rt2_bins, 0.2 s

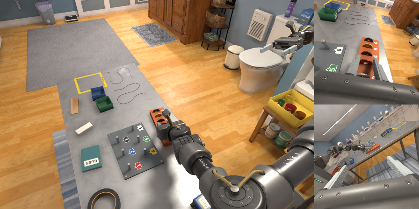R 436 -103 1115, 18 96 -20, 90 -24 -36, 110. L 534 473 909, 80 -28 -53, -33 -95 0, 35. Camera 88 852 1566, 58 -45 -68, -61 -79 0

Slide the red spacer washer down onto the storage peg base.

0 128 128 128 128 128 128 0 128 128 137 128 128 128 186
